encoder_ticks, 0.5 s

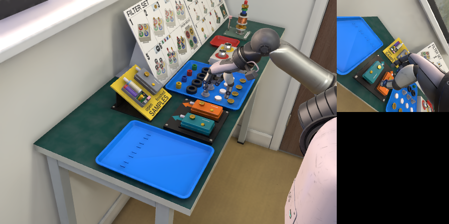R joints 130 130 74 135 -107 -83 15, 312 -397 158, 1 0 -100, 98 -18 1, 31, tips 13 9 105, 13 69 106, 5 37 62, -8 34 55. Torso joints 729. Base. Camera 259 443 697, 17 -78 -60, -96 -26 6
3532,3524,2895,3579,830,1104,2214,31,13,9,105,13,69,106,5,37,62,-8,34,55,729,0,0,2048

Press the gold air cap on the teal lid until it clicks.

3540,3536,3003,3608,909,1012,2210,33,13,8,105,13,71,106,5,37,62,-8,34,55,729,0,0,2048
